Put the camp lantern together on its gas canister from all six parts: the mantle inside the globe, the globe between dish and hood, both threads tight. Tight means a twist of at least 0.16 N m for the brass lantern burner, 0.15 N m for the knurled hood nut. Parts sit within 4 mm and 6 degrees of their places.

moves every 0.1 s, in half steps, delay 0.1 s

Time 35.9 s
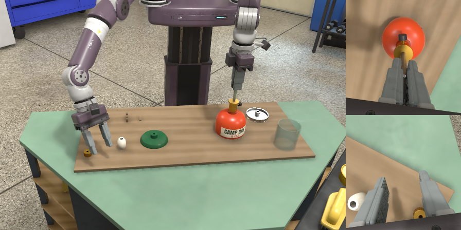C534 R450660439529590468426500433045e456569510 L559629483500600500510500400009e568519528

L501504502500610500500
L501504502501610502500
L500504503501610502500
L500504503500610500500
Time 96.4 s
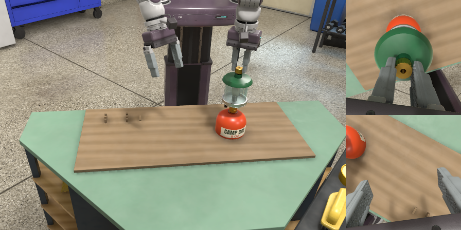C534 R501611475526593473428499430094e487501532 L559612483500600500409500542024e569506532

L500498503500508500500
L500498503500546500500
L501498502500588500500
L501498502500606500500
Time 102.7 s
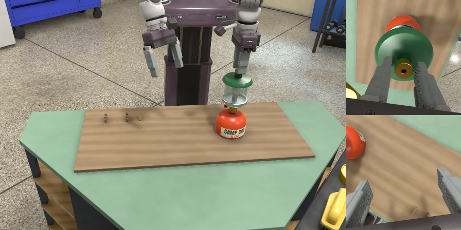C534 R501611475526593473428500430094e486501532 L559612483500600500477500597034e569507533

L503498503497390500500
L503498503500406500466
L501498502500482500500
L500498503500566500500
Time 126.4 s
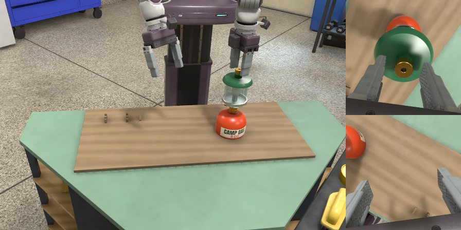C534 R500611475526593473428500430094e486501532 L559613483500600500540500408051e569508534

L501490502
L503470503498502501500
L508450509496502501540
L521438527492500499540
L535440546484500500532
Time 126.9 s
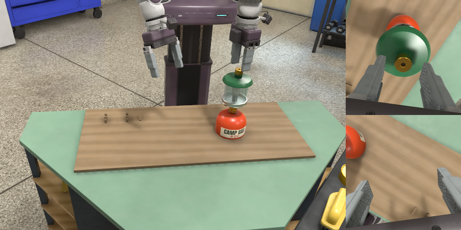C534 R500611475526593473428500430094e486501532 L560605484500600497539498408077e571501540

L547458563479500500500
L556476573476500500500
L557484575474500501500
L553486568477500501500
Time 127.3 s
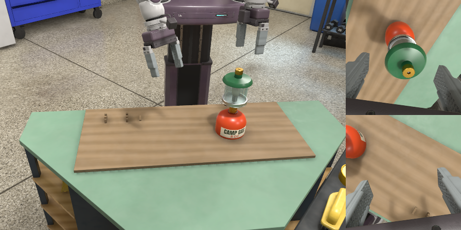C534 R501611475526593473428500430094e486501532 L570597498499598480539482410094e577489558

L540488552483500499500
L529492536489500499500
L513496518
hold
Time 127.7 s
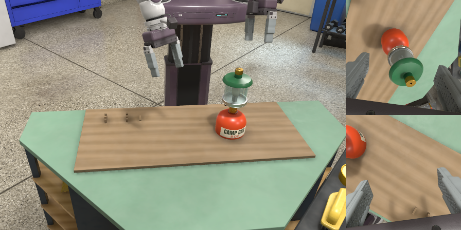C534 R501611475526593473428500430094e486501532 L578595507499595468539471413094e580486568

hold
hold
hold
L501498504
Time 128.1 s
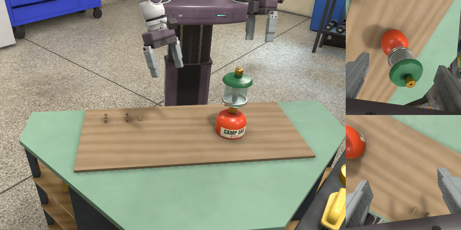C534 R501611475526593473428500430094e487501532 L578595507499595469539472412094e580486568

hold
hold
hold
hold
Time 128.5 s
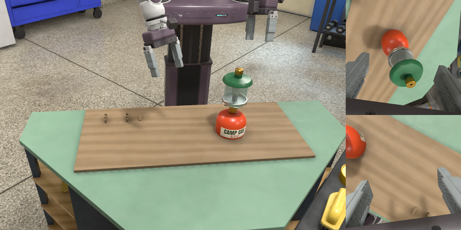C534 R501611475526593473428499430094e487501532 L578595507499595469539472412094e580486568

hold
hold
hold
hold
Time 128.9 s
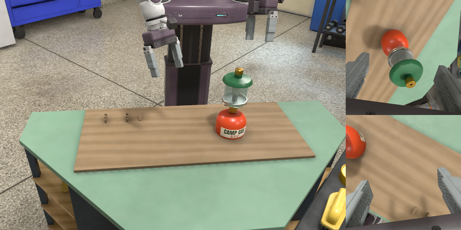C534 R501611475526593473428499430094e487501532 L578595507499595469539472412094e580486568

hold
hold
hold
hold
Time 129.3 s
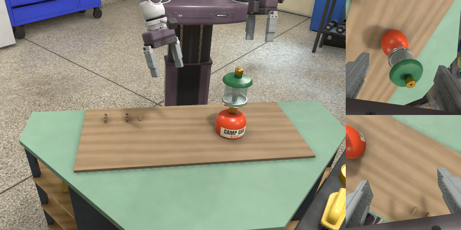C534 R501611475526593473428499430094e487501532 L578595507499595469539472412094e580486568

done
